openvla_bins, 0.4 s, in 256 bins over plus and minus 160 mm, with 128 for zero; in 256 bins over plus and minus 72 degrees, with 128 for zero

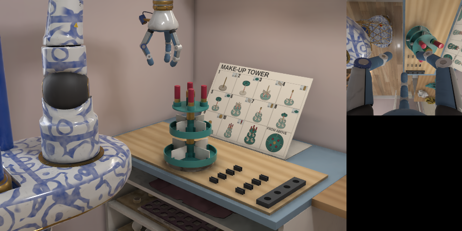R -29 -167 1352, 1 95 31, 96 -9 25, 60, tips 0 -38 147, 33 19 147, -33 19 146. Camera 626, 0 -95 -31

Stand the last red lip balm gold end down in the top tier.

done
